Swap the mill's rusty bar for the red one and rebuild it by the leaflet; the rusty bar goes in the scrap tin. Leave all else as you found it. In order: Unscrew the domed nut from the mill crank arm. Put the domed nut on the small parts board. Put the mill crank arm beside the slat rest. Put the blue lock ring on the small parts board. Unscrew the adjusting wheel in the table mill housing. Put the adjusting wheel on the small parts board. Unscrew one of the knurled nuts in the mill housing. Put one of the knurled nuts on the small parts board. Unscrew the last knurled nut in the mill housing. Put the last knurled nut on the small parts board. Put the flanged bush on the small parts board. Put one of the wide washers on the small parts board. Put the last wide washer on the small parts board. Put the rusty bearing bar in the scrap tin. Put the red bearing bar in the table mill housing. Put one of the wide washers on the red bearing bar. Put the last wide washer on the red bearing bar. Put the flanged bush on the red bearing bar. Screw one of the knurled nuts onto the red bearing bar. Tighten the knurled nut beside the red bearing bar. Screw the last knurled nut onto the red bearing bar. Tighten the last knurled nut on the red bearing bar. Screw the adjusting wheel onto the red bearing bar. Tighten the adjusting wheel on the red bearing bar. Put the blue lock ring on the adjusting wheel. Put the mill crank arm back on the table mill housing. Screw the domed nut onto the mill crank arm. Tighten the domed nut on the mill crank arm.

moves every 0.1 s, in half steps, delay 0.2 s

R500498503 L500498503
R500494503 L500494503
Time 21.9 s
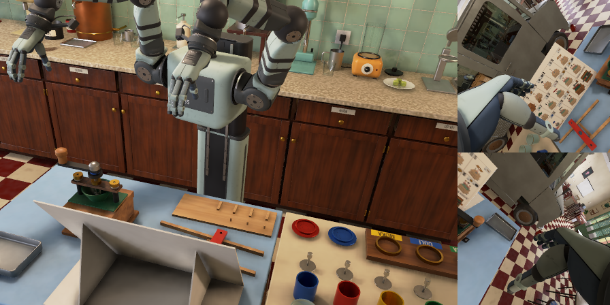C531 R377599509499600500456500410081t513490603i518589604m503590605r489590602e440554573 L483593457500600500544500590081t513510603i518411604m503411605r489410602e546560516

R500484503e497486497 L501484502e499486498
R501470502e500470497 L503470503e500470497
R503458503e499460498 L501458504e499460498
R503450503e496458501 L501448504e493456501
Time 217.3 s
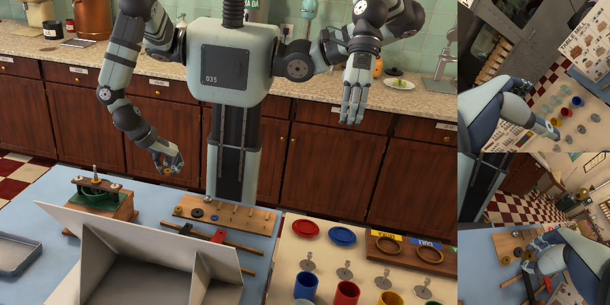C531 R470659485500600500598500519018t513525605i520555605m505556605r492536547e450550502 L568585440500600500525500597081t513510603i518411604m503411605r489410602e616551509

R581566519497542500500e497548476
R573564516497534500500e500558473
R556560515500524500500e504560475
R536552511500516500500e496558480
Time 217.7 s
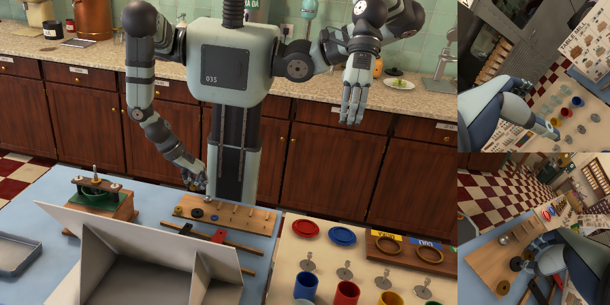C531 R488674489500600501599500484018t513525605i520555605m505556605r492536547e452558497 L567585440500600500525500597081t513510603i518411604m503411605r489410602e616551509

R517540507e485548486
R503526503497502500500
hold
hold
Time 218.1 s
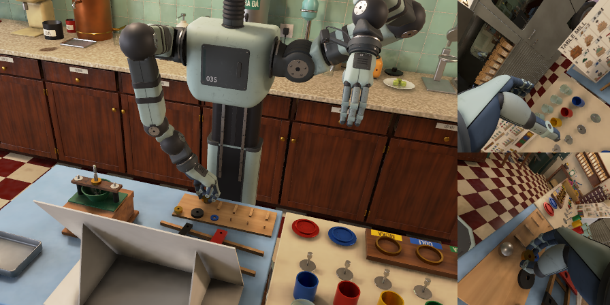C531 R495685491500600500597500474018t513525605i520555605m505556605r492536547e451571493 L567585439500600500525500597081t513510603i518411604m503411605r489410602e616551509

hold
hold
R497510503
R494522502
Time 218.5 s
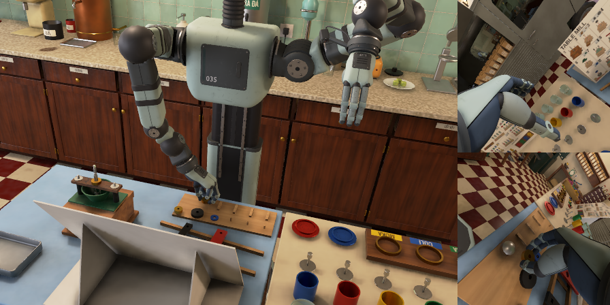C531 R495685491500600500597500474018t513525605i520555605m505556605r492536547e451572492 L568585440500600500525500597081t513510603i518411604m503411605r489410602e616551509

R496524501
R497520503
R500512503
hold
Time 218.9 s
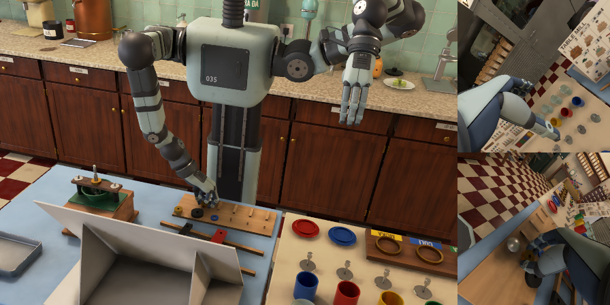C531 R495689491500600500597500474018t513525605i520555605m505556605r492536547e450576492 L567585439500600500525500597081t513510603i518411604m503411605r489410602e616551509

hold
hold
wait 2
R497498503
R496498501
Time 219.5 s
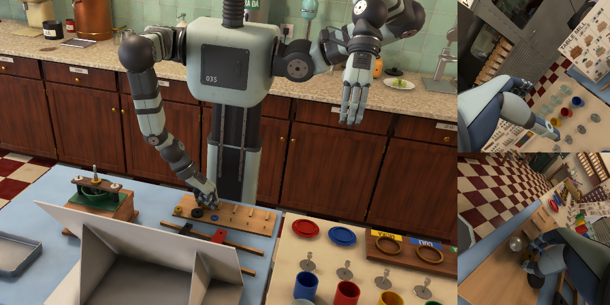C531 R495690491500600500597500474018t513525605i520555605m505556605r492536547e450577491 L567585440500600500525500597081t513510603i518411604m503411605r489410602e616551509

hold
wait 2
Rt500507498i500497499m500496499
Rt500501500i500499500m500499500
Rt500499500i500501500m500501500
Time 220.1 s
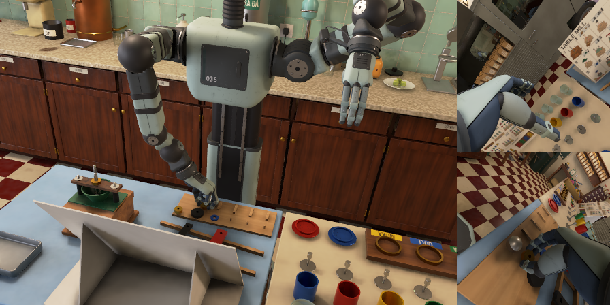C531 R495690491500600500597500474018t513525605i520555605m505556605r492536547e450577491 L567585440500600500525500597081t513510603i518411604m503411605r489410602e616551509

hold
Rt500499500i500501500m500501500
Ri500502500m500501500
Rt500495500i500505500m500505500
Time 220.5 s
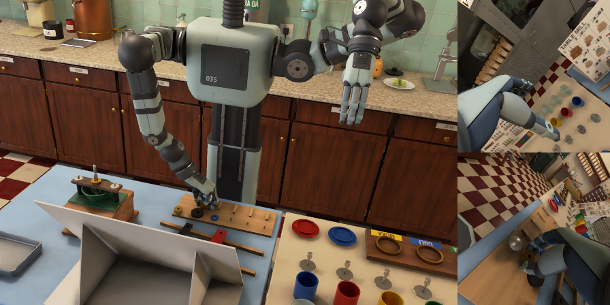C531 R495690491500600500597500474021t513523605i520557605m505557605r492536547e450577491 L567585440500600500525500597081t513510603i518411604m503411605r489410602e616551509

Rt500492500i500507500m500508500r500499504
Ri500505500m500506500
Rt500496499i500502500m500502500r500499504
Rm500499500r500499504
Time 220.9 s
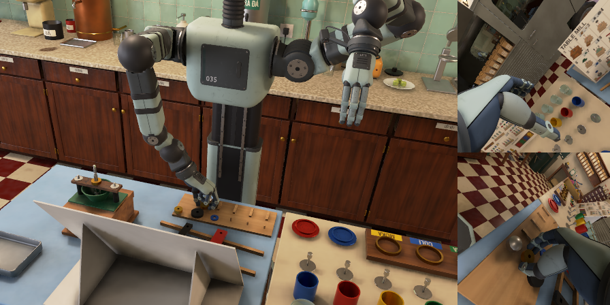C531 R495690491500600500597500474032t513518605i520562605m505563605r492535549e450577491 L567585440500600500525500597081t513510603i518411604m503411605r489410602e616551509

Rr500499504
R498488501
R500470503r500500502
R493448501500504500500r500500501
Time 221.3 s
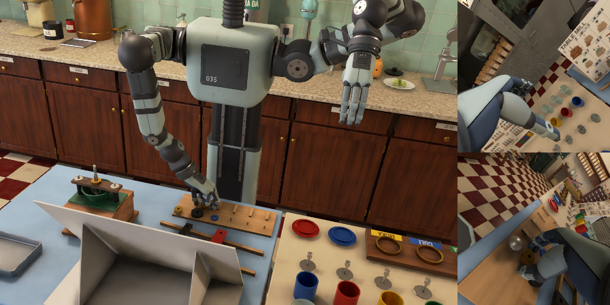C531 R495690491500600500597500474035t513516604i520563605m505563605r492534553e450577491 L567585440500600500525500597081t513510603i518411604m503411605r489410602e616551509

R478428496500512500500
R458420489500524500500
R437422483500538500500
R422428481500548500500
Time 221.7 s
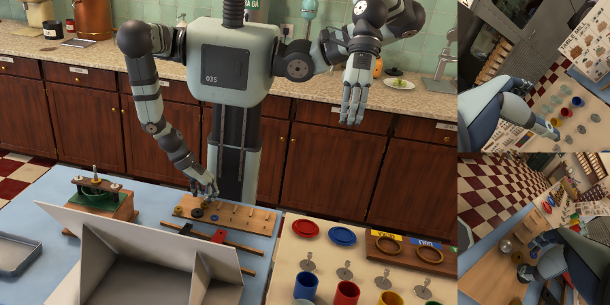C531 R492677490500600500595500468035t513515604i520563605m505563605r492534555e447562496 L568585439500600500525500597081t513510603i518411604m503411605r489410602e616551509

R419430481502558499500
R419432478500564500500
R418434476500568500500
R416436478500572500500
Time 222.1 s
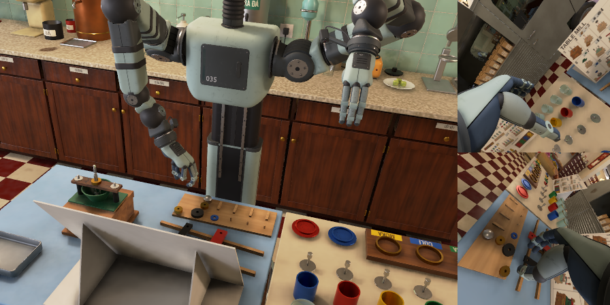C531 R477664486500600500579500439035t513515604i520563605m505563605r492534555e439549504 L567585440500600500525500597081t513510603i518411604m503411605r489410602e616551509

R411442477500572500500
R407448475500570500500
R405454474500568500500
R401462472501562502500
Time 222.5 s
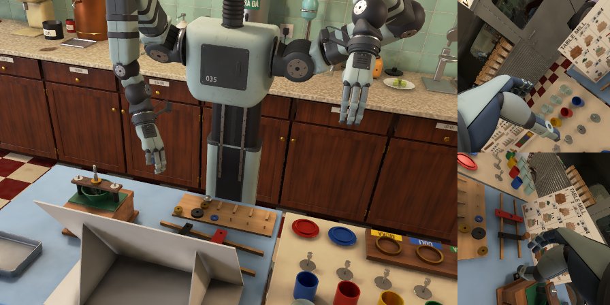C531 R458650480500600500538500407035t513515604i520563605m505563605r492534555e438535518 L568585440500600500525500597081t513510603i518411604m503411605r489410602e616551509

R398472472501556502500
R400486474498546501500
R405502474498534501500
R429526483500520500500
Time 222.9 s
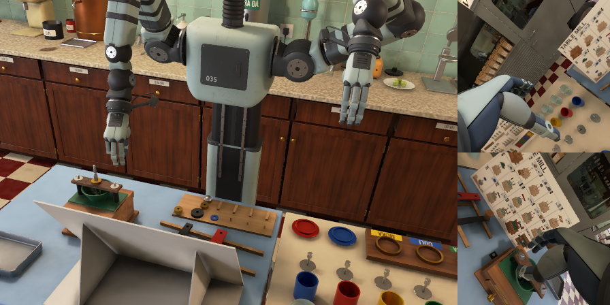C531 R434641473500600500487500401035t513515604i520563605m505563605r492534555e441529525 L568585440500600500525500597081t513510603i518411604m503411605r489410602e616551509

R466550495500508500500
R493560501
R501552502
R501540504
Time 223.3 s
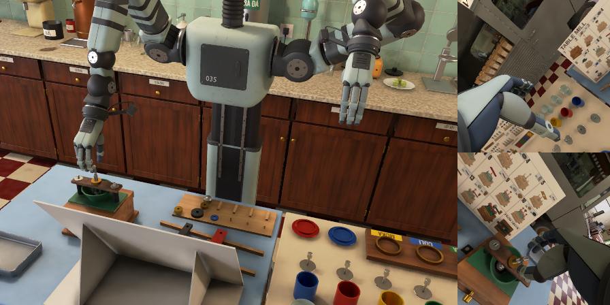C531 R422646470501600500474500404035t513515604i520563605m505563605r492534555e436534520 L567585440500600500525500597081t513510603i518411604m503411605r489410602e616551509

R500530506
R498520504
hold
hold
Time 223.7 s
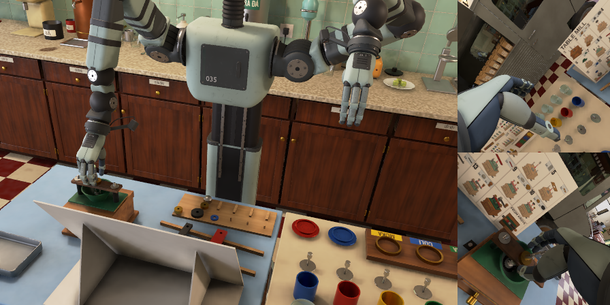C531 R423656470500600500474500403035t513515604i520563605m505563605r492534555e433541513 L567585440500600500525500597081t513510603i518411604m503411605r489410602e616551509

hold
Rt500501500i500498500m500499500
R500500503t500504500i500495500m500495500
hold
Ri500495500m500495500
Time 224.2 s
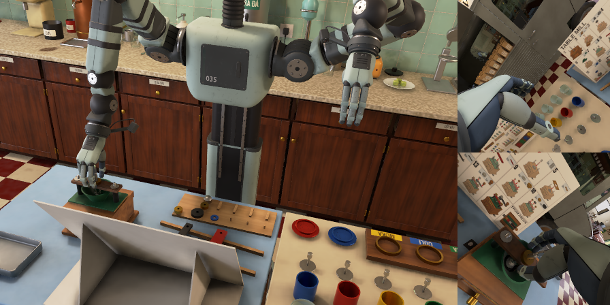C531 R422657470500600500474500403034t513516604i520562605m505563605r492534555e432542513 L567585440500600500525500597081t513510603i518411604m503411605r489410602e616551509

Rt500503500i500495500m500495500
Rt500503500i500495500m500496500
Ri500495500m500495500
Rt500503500i500495500m500495500
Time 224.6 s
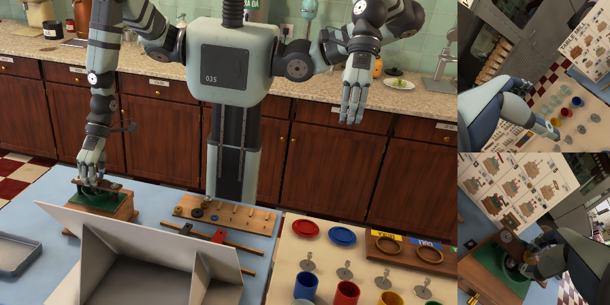C531 R423657470500600500474500403024t513520604i520556605m505557605r492534555e432542512 L567585440500600500525500597081t513510603i518411604m503411605r489410602e616551509

Rt500499501i500494500m500500499
Rt500503500i499498499m500498499
Rt500509498i499496498m500495498r500500498
Rt501515496i498493497m500493498
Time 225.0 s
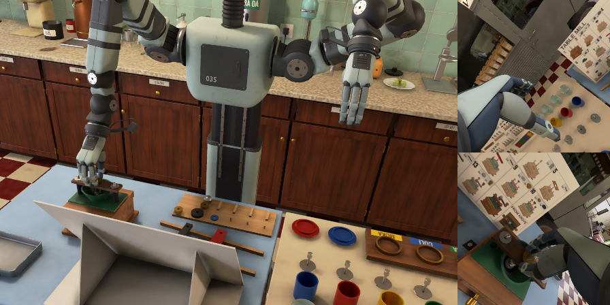C531 R422657470500600499474499403021t513520605i520553606m505555605r492534555e432542513 L567585440500600500525500597081t513510603i518411604m503411605r489410602e616551509

R498500504i499492497m500492497r500500497
R498490504t501514496i499490497m499491497
R500478503r500500498
R500462503r500500498
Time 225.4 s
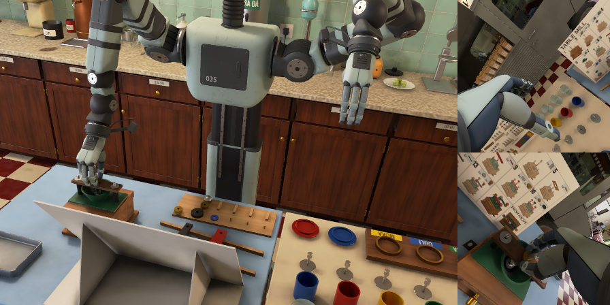C531 R422657470500600500474500403018t513523604i520553605m506554605r492534553e433542513 L567585440500600500525500597081t513510603i518411604m503411605r489410602e616551509

R498448504t501511497i499493498m500493498r500500498
R500438503t500509498i499495499m500494498r500500498
R504436505500498500500t500511497i498494498r500500498
R532452515500490500500t501513497i498493498m500493497r500501498
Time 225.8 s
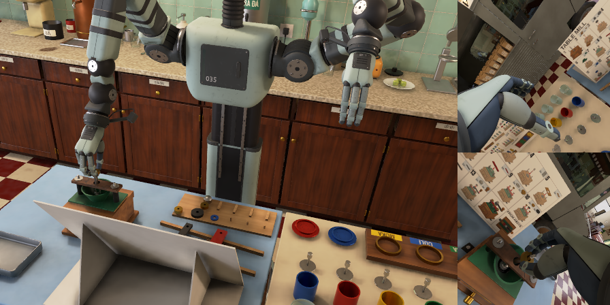C531 R422648470500600500474500403017t513523604i521552605m505554605r492534551e435536518 L567585439500600500525500597081t513510603i518411604m503411605r489410602e616551509

R562474525500478500500t501510498i499495499m500494498r500501498
R582500532500460500500
R590524538500444500500r500501499
R587544538500434500500i499495498r500501499
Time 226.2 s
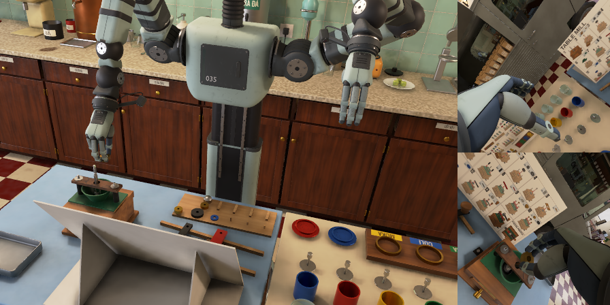C531 R434640475500600500491500400018t513522604i520551606m505554605r492535548e440528526 L568585440500600500525500597081t513510603i518411604m503411605r489410602e616551509

R581554535500426497500t501511497
R577562533500420497500t501513496i499494498m500493497
R574566533499416498500t501514496
R572570533500416500500t501515496i499493498m500492497
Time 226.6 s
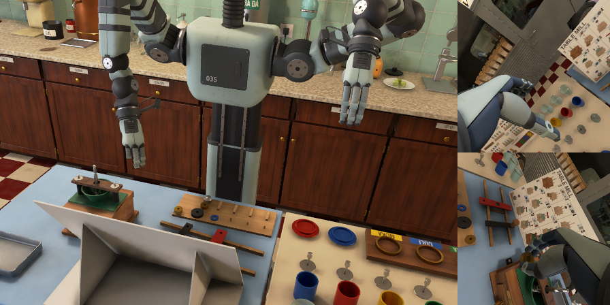C531 R451650481500600500537500407018t513522604i520551605m505553605r492536547e432534522 L567585440500600500525500597081t513510603i518411604m503411605r489410602e616551509

R570574532500420500500
R569576530499428498500e526580432
R562576528499440498500
R548570522500456500500
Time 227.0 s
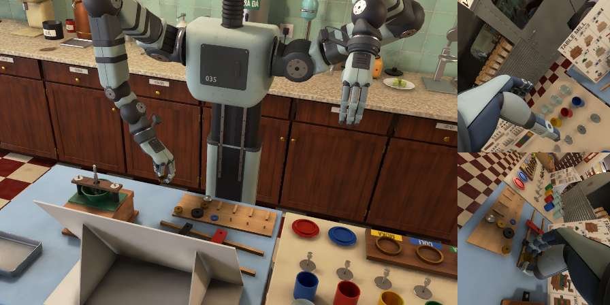C531 R467666487500600500584501445017t513522604i520551605m506553605r492536547e427550509 L567585440500600500525500597081t513510603i518411604m503411605r489410602e616551509

R531564518500470500500
R515548511499484498500
R504532507500494500500
R498516504500498500500
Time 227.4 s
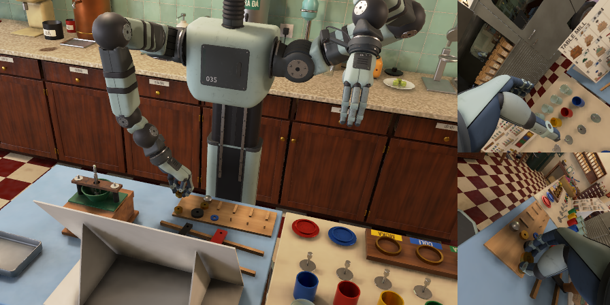C531 R477681491500600500596500473017t512522604i520551605m506553605r492536547e434566497 L568585439500600500525500597081t513510603i518411604m503411605r489410602e616551509

hold
R498498501
hold
hold
hold
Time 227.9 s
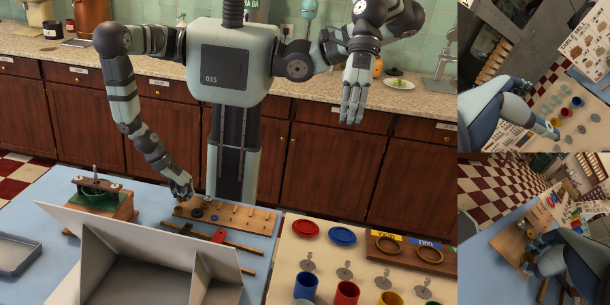C531 R477684491500600500597500474017t512522604i520551605m506553605r492536547e434571496 L567585440500600500525500597081t513510603i518411604m503411605r489410602e616551509

R498510504
R500522506
R501524504
R500518503
R500510503
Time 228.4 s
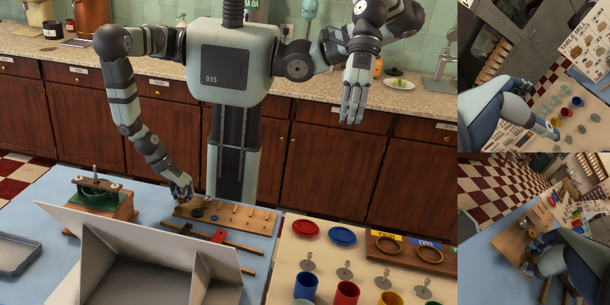C531 R477687492500600500597500474017t512522604i520551605m506553605r492536547e434573495 L567585440500600500525500597081t513510603i518411604m503411605r489410602e616551509

Rt502515496i499494498m499491496
hold
hold
Rt501508498i499497499m500496498
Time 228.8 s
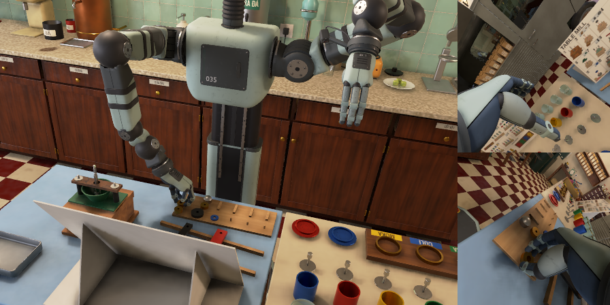C531 R477689492500600500597500474017t512522604i520551605m506553605r492536547e434576495 L567585440500600500525500597081t513510603i518411604m503411605r489410602e616551509

Rt499500500i499500500m501500500
Ri500501500m500501500
Rt500499500m500501500
Ri500501500m500501500
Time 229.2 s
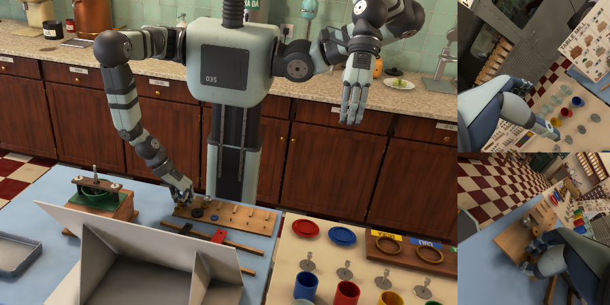C531 R477689492500600500597500474019t513521604i520552605m505554605r492536547e434576495 L567585440500600500525500597081t513510603i518411604m503411605r489410602e616551509

Rt500499500i500501500m500501500
Rt500495500i500505500m500505500
Rt500492500i500510500m500508500r500499504
Rt500494500r500498505
